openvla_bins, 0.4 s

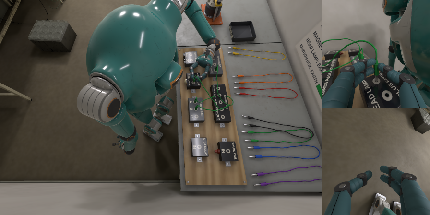R -330 254 1229, -50 -9 86, 6 -100 -7, 17, tips 0 -18 145, 12 16 146, -12 16 146. L 179 -157 814, -50 83 -25, -86 -44 26, 5, tips 0 12 145, 12 -9 146, -12 -11 146. Base. Camera 1580, -5 -36 -93

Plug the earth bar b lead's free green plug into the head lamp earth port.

128 128 128 128 128 128 34 128 128 128 128 128 128 128 128 128 129 127 129 128 128 128 0 128 128 128 128 128 128 128 128 128 128 128 128
